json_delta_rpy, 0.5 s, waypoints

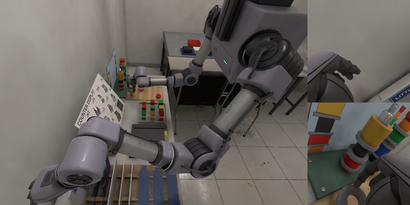R 498 -342 896, 4 2 -100, 52 -85 0, 35, tips 14 12 124, 23 78 125, 5 44 64, -12 42 57, -27 39 52. L 615 441 1146, 0 -2 -100, -100 1 0, 96, tips 15 12 123, 26 -105 124, 5 -106 125, -16 -106 122, -40 -102 103. Base. Camera 402 605 1633, -7 -73 -68, -100 3 7

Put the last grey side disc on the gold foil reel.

{"right": {"position": {"x": 19.9, "y": -16.4, "z": 122.8}, "rotation": {"roll": 0.1, "pitch": 0.1, "yaw": 3.9}, "grip": 0.20, "thumb": {"thumb_x": 1.6, "thumb_y": 7.8, "thumb_z": -0.9}, "index": {"index_x": -1.0, "index_y": -6.4, "index_z": -0.6}, "ring": {"ring_x": 0.2, "ring_y": -0.4, "ring_z": 0.4}, "little": {"little_x": 0.2, "little_y": 0.0, "little_z": 0.0}}, "left": {"position": {"x": 0.3, "y": -0.1, "z": 0.1}}, "base": {"forward": 0.1, "left": -0.1, "turn_left": 0.0}}
